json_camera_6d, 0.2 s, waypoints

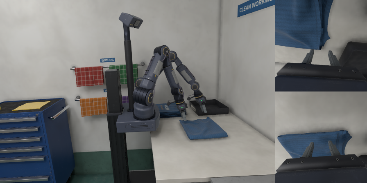R 360 206 1419, 28 94 18, 2 -19 98, 50. L 557 161 1531, 37 92 11, 2 -13 99, 50. Base. Camera 1420, -7 -97 -22
{"right": {"position": [0.360, 0.206, 1.419], "rotation": [-0.959, 0.276, 0.073, 0.020, -0.189, 0.982], "gripper": 0.050}, "left": {"position": [0.557, 0.161, 1.531], "rotation": [-0.928, 0.365, 0.070, 0.024, -0.129, 0.991], "gripper": 0.050}, "base": [0.000, 0.000, 0.000]}

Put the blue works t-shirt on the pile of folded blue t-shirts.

{"right": {"position": [0.361, 0.202, 1.503], "rotation": [-0.941, 0.332, 0.069, 0.018, -0.155, 0.988], "gripper": 0.055}, "left": {"position": [0.572, 0.182, 1.523], "rotation": [-0.927, 0.367, 0.077, 0.022, -0.151, 0.988], "gripper": 0.055}, "base": [0.000, 0.001, 0.000]}
